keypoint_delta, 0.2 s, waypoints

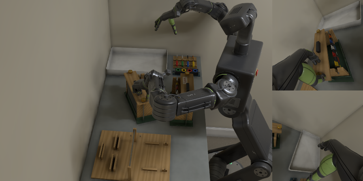R 164 1060 1701, 0 100 0, -92 0 39, 96, tips 15 -12 123, 21 106 124, 4 106 125, -13 107 122, -28 104 102. L 27 1214 1314, 0 100 0, 62 0 -79, 40, tips 20 -20 124, 23 -75 126, 6 -75 125, -10 -40 66, -21 -39 59. Base. Camera 1390, -1 67 74, 100 1 0

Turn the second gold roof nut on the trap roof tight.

R499500500 L493500490502500496496500503t496505500i500500500m500499500r500500500l500500500 B500500500
